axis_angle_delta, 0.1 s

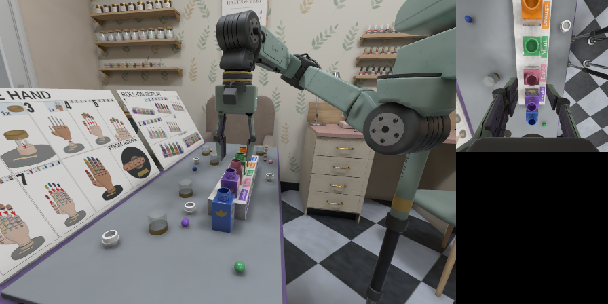R 580 59 130, 0 0 -100, -100 -1 0, 52. Base. Camera 497 505 263, 21 -94 -28, -97 -22 1

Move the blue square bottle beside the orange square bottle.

position: 0.0 4.3 1.8; rotation: -0.63 0.78 0.00 0.1
base: 0.0 0.0 0.0
